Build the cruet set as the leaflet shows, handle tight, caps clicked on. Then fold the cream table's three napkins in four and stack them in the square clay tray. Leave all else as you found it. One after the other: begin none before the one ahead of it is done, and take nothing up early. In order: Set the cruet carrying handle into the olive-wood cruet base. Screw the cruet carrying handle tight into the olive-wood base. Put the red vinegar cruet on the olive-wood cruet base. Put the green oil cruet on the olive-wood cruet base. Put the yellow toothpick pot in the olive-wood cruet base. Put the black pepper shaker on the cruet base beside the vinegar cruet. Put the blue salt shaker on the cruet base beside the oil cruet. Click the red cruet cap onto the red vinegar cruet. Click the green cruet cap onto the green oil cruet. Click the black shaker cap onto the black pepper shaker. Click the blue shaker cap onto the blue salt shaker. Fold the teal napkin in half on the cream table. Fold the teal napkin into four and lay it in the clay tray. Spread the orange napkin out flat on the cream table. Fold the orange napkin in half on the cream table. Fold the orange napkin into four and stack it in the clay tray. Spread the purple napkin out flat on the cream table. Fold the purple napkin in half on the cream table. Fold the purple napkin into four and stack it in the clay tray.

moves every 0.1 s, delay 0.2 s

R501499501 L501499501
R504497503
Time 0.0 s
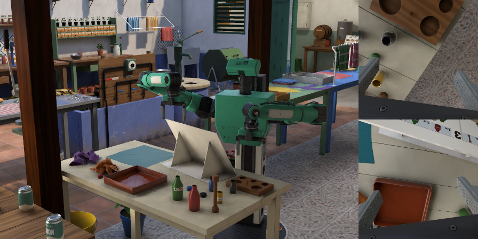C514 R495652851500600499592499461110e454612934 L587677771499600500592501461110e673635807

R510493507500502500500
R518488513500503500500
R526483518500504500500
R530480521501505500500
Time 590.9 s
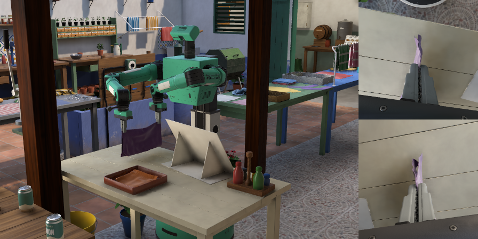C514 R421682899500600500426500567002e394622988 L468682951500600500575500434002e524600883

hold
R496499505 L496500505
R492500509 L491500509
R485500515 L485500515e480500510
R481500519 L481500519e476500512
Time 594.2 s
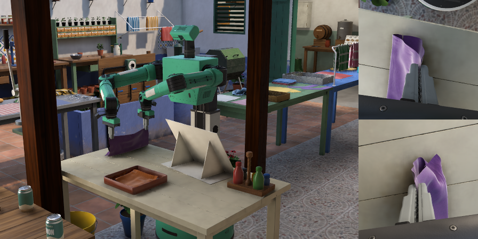C514 R400698917496600503426494567002e383627999 L447698970496600504574506433002e500611897

hold
hold
L501499500
hold
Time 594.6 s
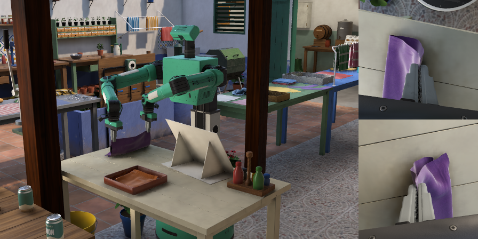C514 R402700915495600505426493567002e385629999 L450700967494600505574507433002e503613895

hold
hold
hold
hold
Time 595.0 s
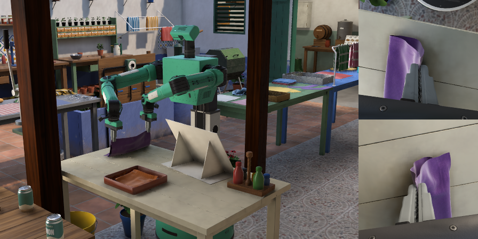C514 R402700915495600505426493567002e385629999 L450700967495600505574507433002e504613895

hold
hold
hold
hold
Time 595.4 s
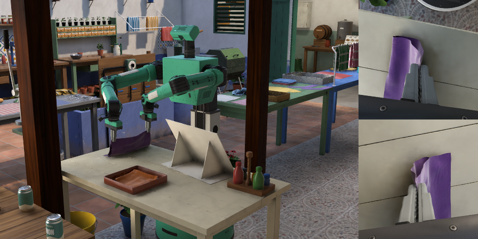C514 R402700915495600505426493567002e385628999 L450700967495600505574507433002e504613895

hold
R506503496 L506503496
R511507491501500501500 L511507491501499501500
R515510488 L515510488
R516511486501500502500 L516512486502500502500
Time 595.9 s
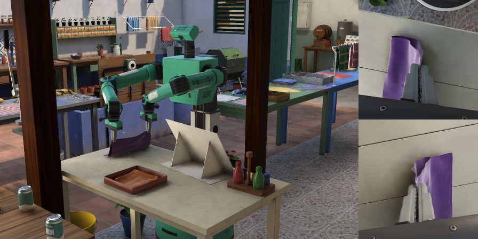C514 R403701914495600505426493567002e385629999 L451701966495600505574507433002e504613894

R517514486501500502500 L517514486e519507488
R517516486502500502500 L518516486501500502500e520507488
R517517486502500502500 L518517486501500502500e521508488
R518517485501500502500 L518518485502500502500
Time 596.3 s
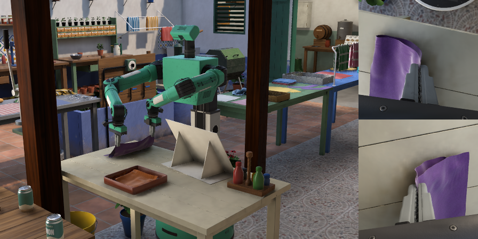C514 R410707908492599507426490567002e391631994 L457707960492599507574510434002e512616889

R519517485501500502500 L518517485
R518517486501500502500 L517517486502499501500
R516517487501499502500 L516517487501500502500
R515516487501499502500 L516517487501500502500
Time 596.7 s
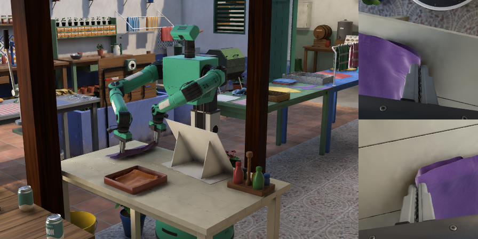C514 R417715901490599510426486566002e400636985 L464715954490599509574514434002e521620884

R514515488501500502500 L515515488501500501500
R512512490 L512513490501500501500e516505494
R507507495 L507508495e508502497
hold
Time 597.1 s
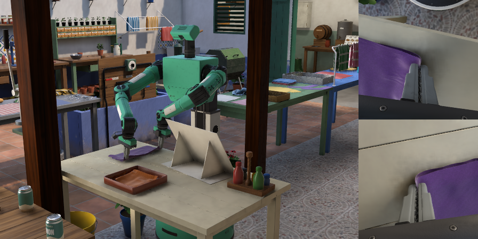C514 R423722896487599511427483566002e411640978 L471722948488599511574516434002e530624881

hold
R500499502
L500499501
R501499501
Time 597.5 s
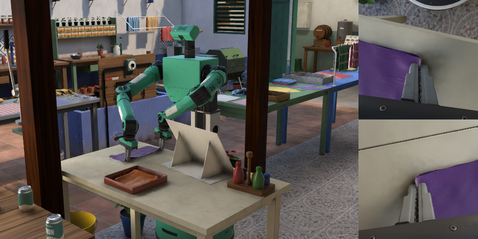C514 R424723895487599511427483566002e413641976 L472723947487599511573517434002e532625880

L500499500
hold
hold
L500499501
hold
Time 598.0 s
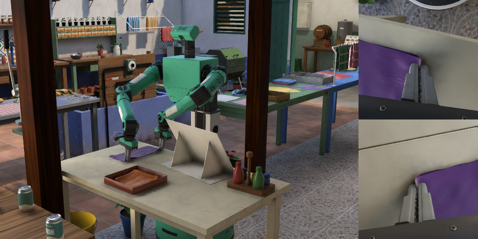C514 R425723895487599511427483566002e413641976 L472723947487599511573517434002e533625880

hold
R497493504499500499500 L497493504499500499500
R494485508498500498500 L493485507498500498500
R489476512497500497500 L489476511497500497500
R486470515496500495500 L486471514496500495500
R484466516495500494500 L484467516495500494500e467475513
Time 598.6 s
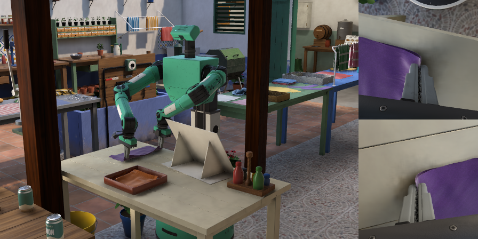C514 R423719896489599509426485566002e410640978 L470719948489599509574514434002e530623881

R484465517495500494500 L483465517495500495500e467473515
R485463517496500495500 L484463516496500495500
R486462516497500496500 L485462515496500495500
R487462515498500497500 L486462514
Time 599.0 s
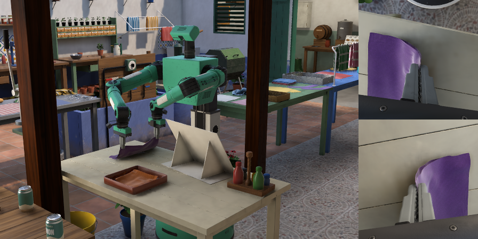C514 R416705903497600502425496567002e396634988 L463705955496600503574505433002e518614885

R487461514 L486461513
R487460513 L487461512e491478509
R488460512 L488461512
R488462511 L489463512
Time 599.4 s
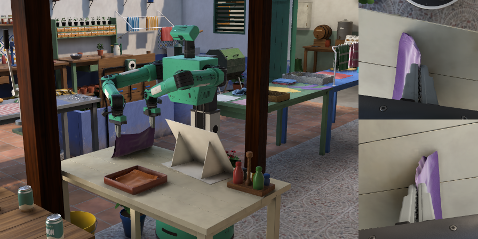C514 R410690908500600500425500567002e387626998 L457689960500600500575500433002e510604890

R490467511 L490467510
R493476508 L493475507
R496482505 L495483505
R498491503 L498492503
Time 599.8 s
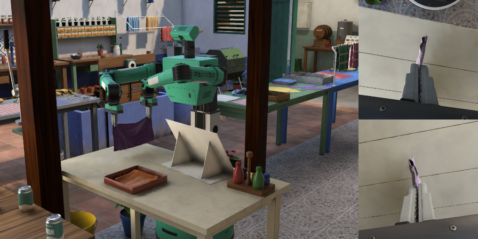C514 R405675913500600500425500567002e383619999 L452675965500600501575500433002e507596894

R502496500 L501497500
R512499491 L508499494
R517501487 L511500492
R498509510 L498505504
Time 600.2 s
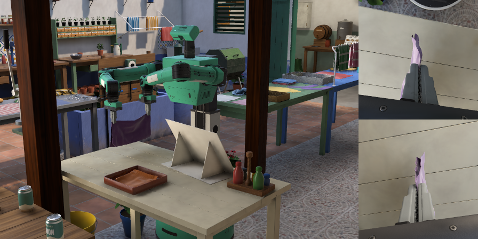C514 R405672913500600500425500567002e382617999 L451672966500600501574500433002e506594895

R476512537 L482508518e477505516
R486489530 L487494514
R516467502 L504479498
R539488476 L521492482
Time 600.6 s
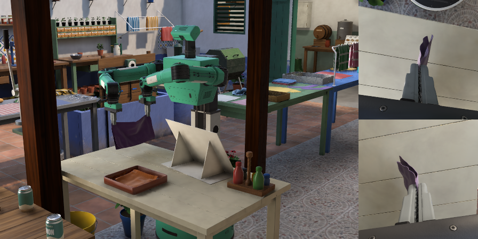C514 R402675919500600500426500567002e380618999 L449674968500600501575500433002e504595896

R536526472 L523516481
R493529502 L498517502
R452502532 L474501523
R467473528 L481484520
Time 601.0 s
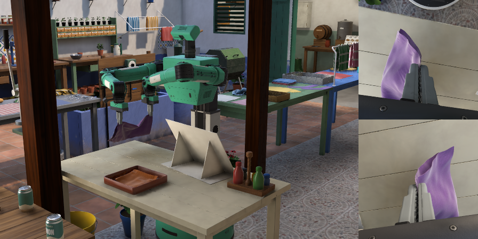C514 R414675912500600501425499566002e384618999 L455674962500600501575501433002e510594892

R511465501 L505479501
R537494473 L522496482e521495485
R529528466 L522517480
R497525487 L503514496
